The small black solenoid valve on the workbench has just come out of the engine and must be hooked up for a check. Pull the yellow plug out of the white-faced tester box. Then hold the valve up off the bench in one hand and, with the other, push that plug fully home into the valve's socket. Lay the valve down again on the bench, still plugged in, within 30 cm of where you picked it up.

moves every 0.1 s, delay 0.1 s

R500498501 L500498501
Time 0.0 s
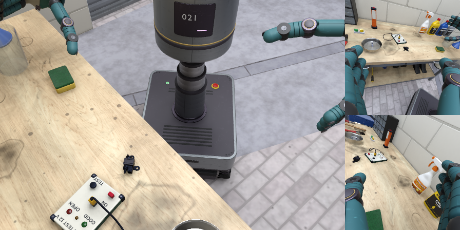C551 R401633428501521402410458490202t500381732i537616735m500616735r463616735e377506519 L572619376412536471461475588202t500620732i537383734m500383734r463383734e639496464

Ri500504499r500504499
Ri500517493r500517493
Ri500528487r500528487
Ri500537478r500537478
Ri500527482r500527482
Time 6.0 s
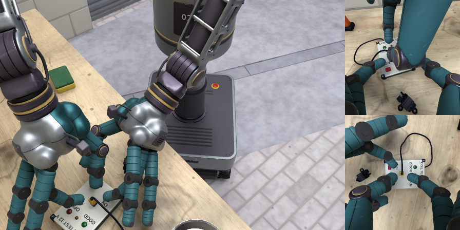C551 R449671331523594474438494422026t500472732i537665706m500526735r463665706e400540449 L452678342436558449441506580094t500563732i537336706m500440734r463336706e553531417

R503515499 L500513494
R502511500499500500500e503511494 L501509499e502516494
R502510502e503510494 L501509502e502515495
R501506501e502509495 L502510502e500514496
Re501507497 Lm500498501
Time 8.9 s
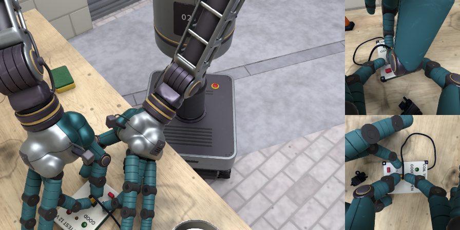C551 R449673330523594473438493422007t500481731i537648720m500516734r463648720e400541449 L452683340437556446441510580097t500563732i537336706m500438735r463336706e550535416

R480475501503503498500i500490507r500490507 L503487503m500495501
R466475501504505497500i500489506r500489506e492500507 L505473504m500498500
R456475502505506497500 L507465509503499501500m500505499
R452475502505507497500i500496502r500496502 L510472514505494498500m500506498
R452477502505508496500i500494502r500494503 L510483518508490496500e466464524
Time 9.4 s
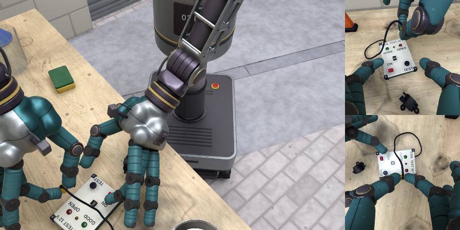C551 R430660330524594478431501428007t500481731i537633728m500516734r463633728e395538454 L455672343439559447437505578098t500563732i537336706m500437735r463336706e552522421

R458481501504507497500 L507491516508489496500m500503499e447469530
R466485501503505498500 L506495512506490496500e440476533
R472486500503505499500i500495502r500497501 L507496509505490496500e438482535
R470484500503506499500 L508494509505489495500e437484540
R466481501504506498500r500497501 L508493512506488494500e437487544
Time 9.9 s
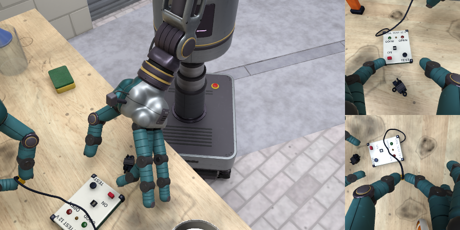C551 R410652330528594481423510437007t500481731i537625731m500516734r463627731e392541456 L459670350453570446424499565095t500563732i537336706m500439734r463336706e526508438

R476485501505507498500 L508493514506487494500e441490545
R509497498505508498500 L508493514507486494500e448492543
R541508496505509498500 L509494514507485493500e457494539
R555512495505509498500 L510494514507484493500e467496533
R556511495505508498500 L510494516508485493500e474497528
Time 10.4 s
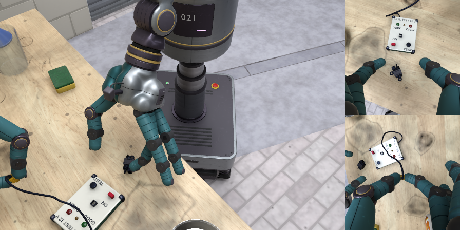C551 R417652329532594486416521451007t500481731i537624732m500516734r463625732e397543450 L464668358473581448410498543095t500563732i537336706m500439734r463336706e507501457

R554511496505507498500 L509494517508485493500
R552511496504507498500 L507496515508485494500
R550511497503507497500 L506502511508486494500
R546510497503506497500 L505509506508488494500
R537507497502505497500e516506486 L502514501507489495500
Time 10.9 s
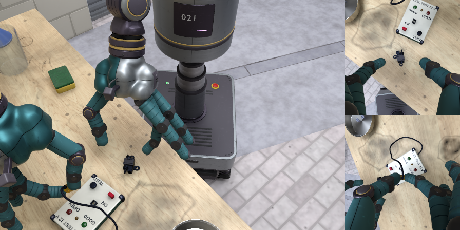C551 R445659326534594490411529465007t500481731i537624732m500516734r463625732e406546442 L469670364495591458402502518095t500563732i537336706m500439734r463336706e501502463

R525503498501503498500e512506490 L500514498505492497500e499519481
R512500501500501499500 L501507499
L501499501500500500500
hold
hold
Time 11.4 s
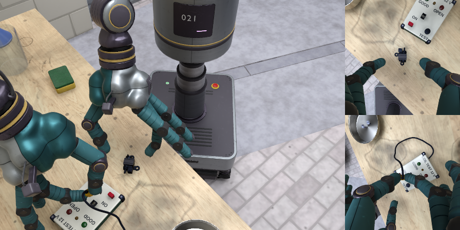C551 R451660326535593490410531468007t500481731i537624732m500516734r463625732e409545441 L469674364501592462401505510095t500563732i537336706m500439734r463336706e500506459

hold
R502499500
hold
R501498502
hold
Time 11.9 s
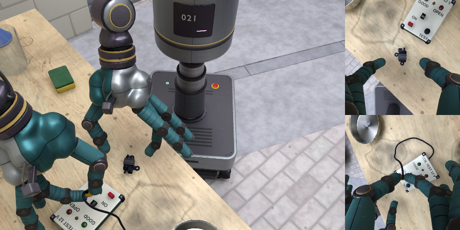C551 R451660326535593490410531468007t500481731i537624732m500516734r463625732e409545441 L469674363500592462401505511095t500563732i537336706m500439734r463336706e501506459

hold
hold
L502507496t500498500m500502500
L503515491t500493500m500507500e504518480
L503518492t500488500m500512500e505519478
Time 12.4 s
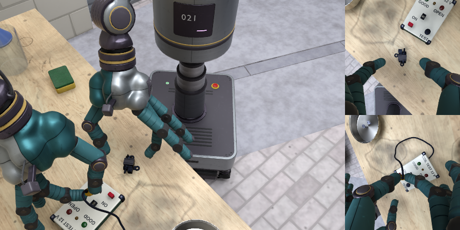C551 R451660326535593490410531468007t500481731i537624732m500516734r463625732e408545441 L469678362501593462401506510091t500561732i537336706m500441734r463336706e501509456

L501515494500500501500t500488500m500512500e504516483
L501513499t500488500m500512500e502514487
L501511501t500488500m500512500e501513489
L501505501t500488500m500512500e501509492
R501498501 Lt500488500m500512500e501507494
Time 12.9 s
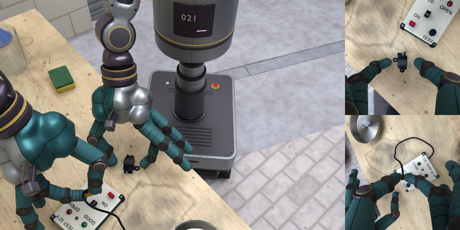C551 R451660326535593490410531468007t500481731i537624732m500516734r463625732e408545441 L469684360500593462401504511056t500544732i537336706m500460735r463336706e502514451

Lt500488500m500512500
Lt500488500m500512500
Lt500488500m500511500
Lt500489500m500505500
Lt500495500m500504500
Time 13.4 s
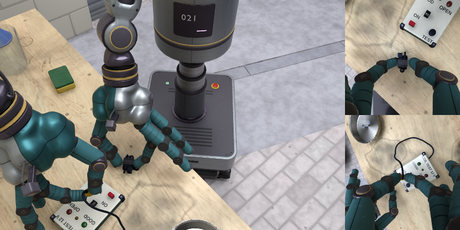C551 R451660326535593490410531468007t500481731i537624732m500516734r463625732e408545441 L469684360499593462401504511025t500529732i537336706m500476735r463336706e503513451

Lt500497499i500501501m500506498r500501501
Lt500488495i500508507m500521492r500508507
Lt500480491i500510508m500532485r500510508
R501496501 L503499502t500476490i500510508m500536483r500510508
R503486502501501500500e500504499 L503490501t500472488i500510508m500542479r500510508e505498497
R505474503e498501501 L502480500499501500500t500472488i500510507m500543478r500510507e511490498
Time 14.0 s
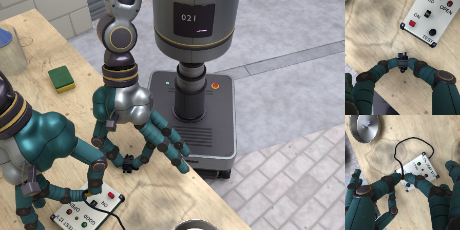C551 R451660326535593490410531468007t500481731i537624732m500516734r463625732e408545441 L469684360500593462401504511020t500527731i537346715m500479734r463346715e503513451

R506463504501501500500e500492502 L500478497495504503500t500474489i500511507m500540480r500511507e509488502
R507458505501501499500e504486502 L500485496493506506500t500477491i500511507m500535484r500511507
R508463505501501499500 L500490495491508509500t500474489i500511506m500539480r500511506
R509476506 L499491494490510510500t500471487i500511506m500544477r500511506
R510496507501500499500 L499491493489511510500i500511506r500511506
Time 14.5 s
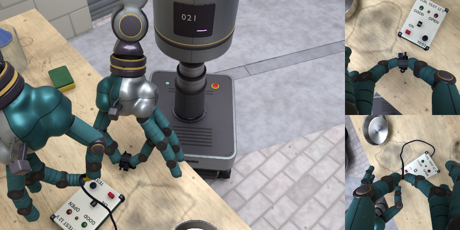C551 R454642327536593490410532471007t500481731i537624732m500516734r463625732e408536445 L468676357485587453402495522020t500527731i537363726m500479734r463363726e498508459

R508510506 L499491491488510510500i500511505r500511505
R505510504 L499491490488509510500i500508504r500508504e468530514
L499490490488509510500e479530502
L500490491487510510500e486530493
R502497502 L500491491487510511500e492532485
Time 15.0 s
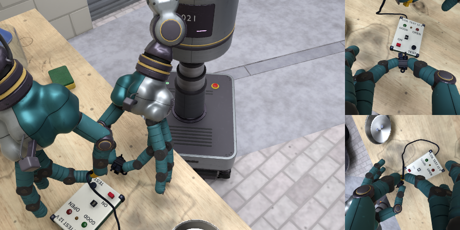C551 R457644329536593491410533471007t500481731i537624732m500516734r463625732e407537445 L466672352459571443411483543020t500527731i537375732m500479734r463375732e486520464

L501493489488510511500e504530473
R501499501 L503494487489510511500e515528464
L504494486489510512500e518531461
L505495487488511512500e519536461
L505494486488511512500
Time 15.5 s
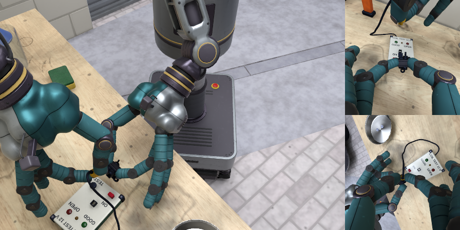C551 R457645329536593491410533471007t500481731i537624732m500516734r463625732e407537445 L465668345435548441426478563020t500527731i537376732m500479734r463376732e491534448

L506494486489511512500
L505494486489511512500
L505494486489511512500e534540462
L504495486489510512500e544537460
L505495486489510511500e549534462
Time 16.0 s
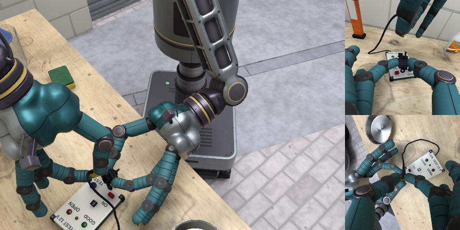C551 R457644329536593491410533471007t500481731i537624732m500516734r463625732e407537445 L466664338417522449445480581020t500527731i537376732m500479734r463376732e507552429

L505494488491508509500e546530468
L505494491493506507500e539523476
L504495495496503504500e523514487
hold
L501498501500500500500
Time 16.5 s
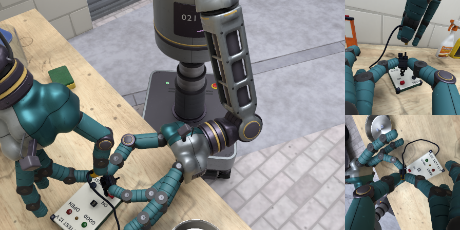C551 R457645329536593491410533471007t500481731i537624732m500516734r463625732e407537445 L467662333409504458458484589020t500527731i537376732m500479734r463376732e522561420

hold
hold
hold
hold
R501497502
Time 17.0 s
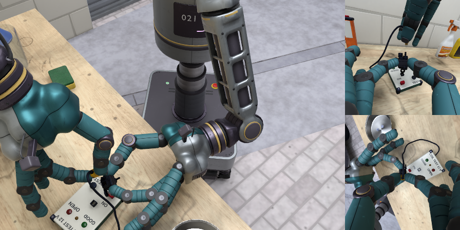C551 R457644329536593491410533471007t500481731i537624732m500516734r463625732e407537445 L467662333409505458458484589020t500527731i537376732m500479734r463376732e522560420

hold
hold
hold
R503505496
R505511492499500500500
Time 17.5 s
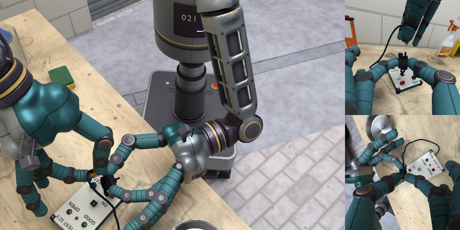C551 R457645329536593491410533471007t500481731i537624732m500516734r463625732e407538444 L467662333409505458458484589020t500527731i537376732m500479734r463376732e522560420

R506512494
R505508498
R503502501
hold
hold
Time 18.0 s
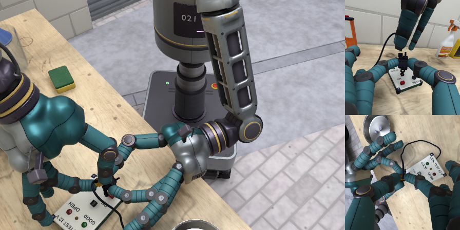C551 R459650327537593491410533471007t500481731i537624732m500516734r463625732e408541442 L467662333409505458458484589020t500527731i537376732m500479734r463376732e522560420

hold
R502500501
R503502502
R503504503
R503504503
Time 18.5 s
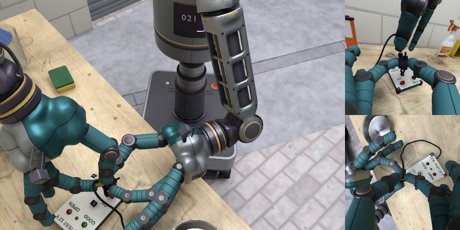C551 R459651327537593491410533471007t500481731i537624732m500516734r463625732e408541442 L467662333409505458458484589020t500527731i537376732m500479734r463376732e522561420

R505506505
R506509506
R507510506
R507511506500500500500
R506509506
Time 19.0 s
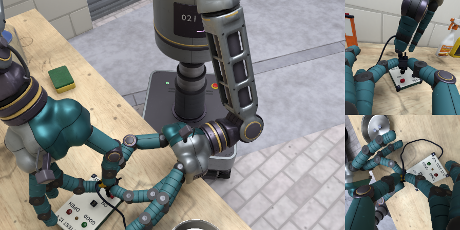C551 R460654328536593490410532471006t500482731i537624732m500516734r463625732e407542443 L468664334409506458458484589020t500527731i537376732m500479734r463376732e522561420

hold
hold
R502501503
R500497501
R499494500
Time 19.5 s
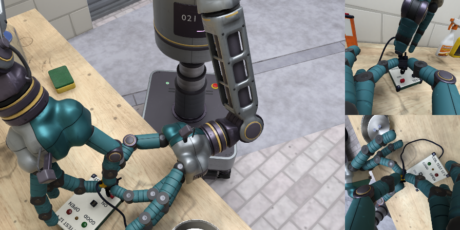C551 R460653328537593490410532471006t500482731i537624732m500516734r463625732e407542443 L467663333409505458458484589020t500527731i537376732m500479734r463376732e522561420

R499493500
R500494500
hold
hold
Rt500521490m500466483 Lt500473489m500542479
Rt500507497m500488495 Lt500475490m500539481
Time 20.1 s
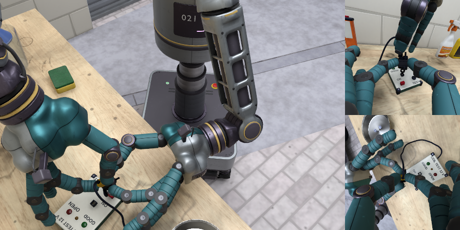C551 R459652327537593490410532471007t500481731i537624732m500516734r463625732e407542443 L467662333409505458458484589020t500527731i537376732m500479734r463376732e522560420

Rt500499500m500501500 Lt500477491m500537482
Rt500499500 Lt500478491m500535483
Rt500499500m500501500 Lt500479492m500534484
Rt500498500m500501500 Lm500533485
R501498501t500495500i500507497m500506500r500507497 Lt500480492
Rt500487500i500523488m500513500r500522488 Lm500532485
Rt500484500i500527485m500516500r500529482
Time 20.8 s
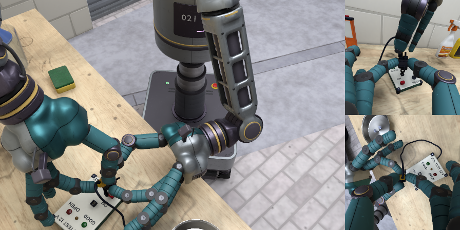C551 R459652327536593490410532471022t500474731i537633728m500524734r463633728e407542443 L467662333409505458458484589020t500527731i537376732m500479734r463376732e522560420

Ri500525484r500525483
Rt500493500i500518486m500506500r500518487
Ri500512490r500511491
R501496501i500507494r500506495
R497486501i500504497
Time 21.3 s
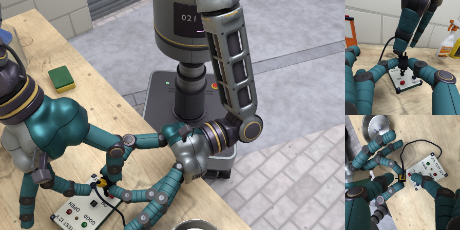C551 R459652327536593490410532471046t500462731i537662708m500536735r463662708e407542443 L467662333409505458458484589020t500527731i537376732m500479734r463376732e522560420

R493475500
R490468499r500501499e506491499
R490465498
R491460497 L500498504502497499500
R491457496 L498498509505494496500
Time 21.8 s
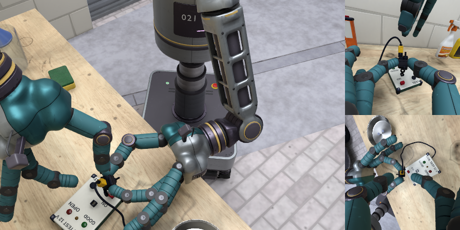C551 R454635326537592490410532471046t500462731i537664707m500536735r463664707e408535445 L467662333410506457456483588020t500527731i537376732m500479734r463376732e522559420

R492461497 L496496513508491494500
R495471498 L494496516510490493500
R498484499 L494497517510489493500
L494498516511489492500e477463525
L494498516511489492500
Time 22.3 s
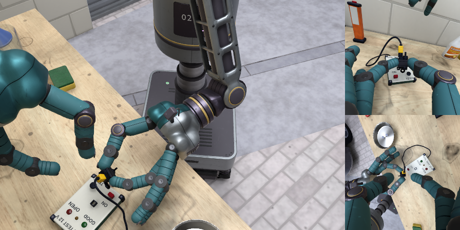C551 R451623324537593490410533471046t500462731i537664707m500536735r463664707e410532444 L464663341422525443437476574020t500527731i537376732m500479734r463376732e511539431

L494497516511489492500
L494497516511489491500
L494497516511488491500
L494497516511488492500
L494497517511488492500e481473535
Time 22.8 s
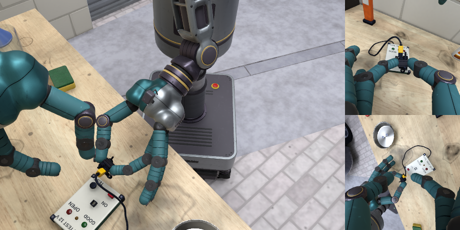C551 R451623324537593491410533471046t500462731i537664707m500536735r463664707e411532444 L462664348441548435420473553020t500527731i537376732m500479734r463376732e501519447

L495499515511489491500e471482542
L498501513511488491500e465491545
R501498502 L502503509510488491500e473494536
L505505507510488491500e482496526
L506507506511488491500e487499519
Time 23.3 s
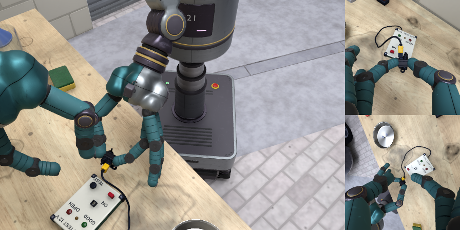C551 R451623324537593490410533471046t500462731i537664707m500536735r463664707e410532444 L462667354464569437407478529020t500527731i537376732m500479734r463376732e489512467

R502498501 L506507505510488492500e492500512
L506507505510488492500e499499502
L506507506510488491500e506499493
L506507505510488491500
L506508505511489492500e520501473
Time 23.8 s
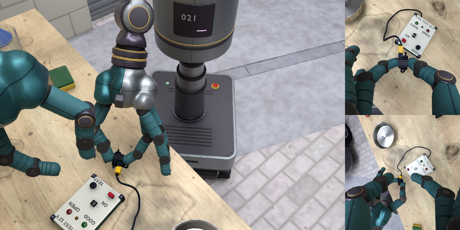C551 R451623324536593490410532471046t500462731i537664707m500536735r463664707e410532444 L466673357490584447401490503020t500527731i537376732m500479734r463376732e490510468

L506507504511489493500e526503465
L507507503510489493500e527508462
L506507503509491495500e525512464
L504507503507494497500e521514468
L503509503505496498500e517514473
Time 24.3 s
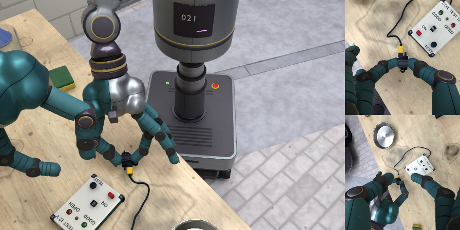C551 R451623324536593490410532471046t500462731i537664707m500536735r463664707e410532444 L469679359511592462402504483020t500527731i537376732m500479734r463376732e500513453

L502512501e511515478
L501513501e507514484
L502512502e504512488
L502506501
hold
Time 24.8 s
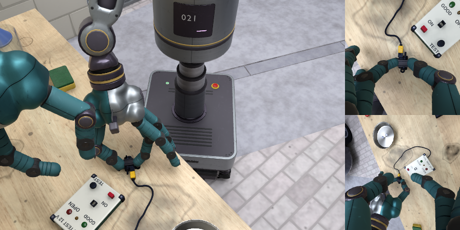C551 R451623324536593490410532471046t500462731i537664707m500536735r463664707e410531444 L469685359512593464402505482020t500527731i537376732m500478734r463376732e503517447

hold
L501500501
Lt500484494m500525489
Lt500495498m500509497
Lt500501500m500499500
Lt500502500
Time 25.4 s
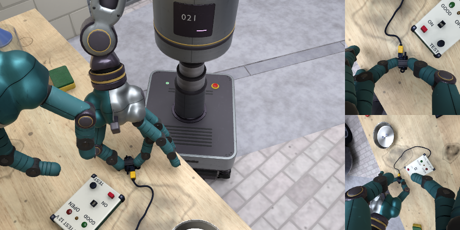C551 R451623324537593490410532471046t500462731i537664707m500536735r463664707e410532444 L469685359511593464402505482023t500528731i537376732m500476734r463376732e503517447

Lt500502500m500499500
Lt500503500m500499500
Lt500507501i500493497m500493500r500493497
Lt500515501i500478488m500485500r500478488
Lt500519501i500474485m500483500r500474485
Lt500520502i500476485m500491500r500476485
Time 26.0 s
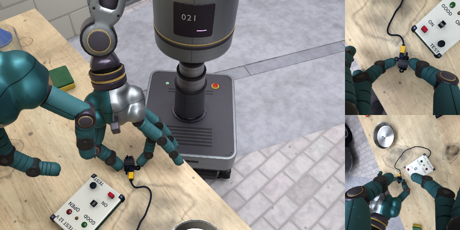C551 R451623324536593490410532471046t500462731i537664707m500536735r463664707e410532444 L470684359511593464402505482045t500537730i537357723m500463734r463357723e503517447

Lt500517502i500481486r500481486
Lt500513502i500487490r500487490
Li500492493r500492493
Lt500507502
Lt500505502i500498498r500498498
